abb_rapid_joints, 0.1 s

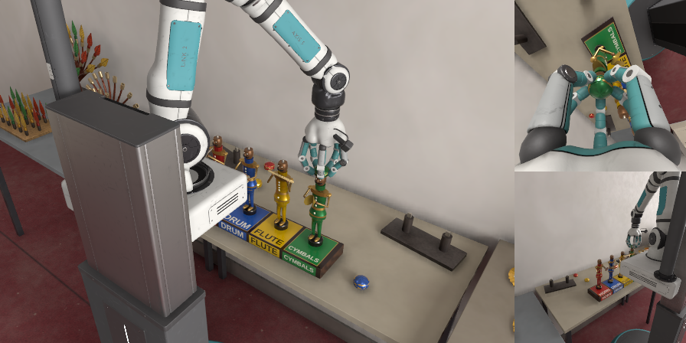R joints 32 3 134 0 44 -127, 368 -191 283, 0 0 -100, -10 100 0, 33, tips 0 -23 146, 23 -8 145, 15 21 146, -15 21 146, -24 -8 145. Torso joints 743. Base. Camera -527 -656 905, 68 51 -53, 60 -80 0
MoveAbsJ [31.8,2.7,133.7,-0.3,43.7,-127.1], vmax, fine, tool0;
g_MoveTo 33.3;
Set_thumb [0.0,-23.2,146.0];
Set_index [22.6,-7.8,145.2];
Set_middle [14.5,20.5,146.1];
Set_ring [-14.6,21.1,145.5];
Set_little [-23.5,-7.7,145.1];
Set_torso [743.4];
Set_base [0.0,0.0,0.0];

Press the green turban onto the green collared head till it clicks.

MoveAbsJ [31.8,3.4,133.9,-0.3,42.8,-127.2], vmax, fine, tool0;
g_MoveTo 18.7;
Set_thumb [0.0,2.7,131.1];
Set_index [-9.2,2.6,123.3];
Set_middle [-7.2,-9.3,121.5];
Set_ring [6.2,-7.7,122.7];
Set_little [8.4,2.7,123.2];
